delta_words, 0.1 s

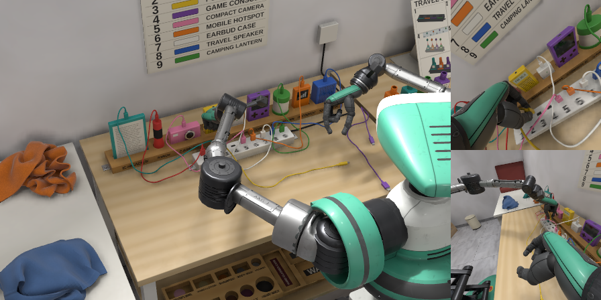R 324 1150 1351, -6 71 -70, -100 0 9, 14, tips 15 26 124, 15 67 125, 7 44 74, -10 40 66, -21 39 60. L -5 1237 1424, 0 100 0, 40 0 -92, 0, tips 14 -37 125, 16 -56 126, 7 -45 63, -10 -42 56, -22 -41 51. Base. Camera 1324, 0 67 74, 100 -1 0

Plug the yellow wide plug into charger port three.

R right 0 tipaway 0 close 1t500500500i500500500m499500499r500500500l500500500 L right 1 down 2 away 1 tipaway 1 ccw 4t501488496i502511496m500500500r500500500l500500500 B500500500
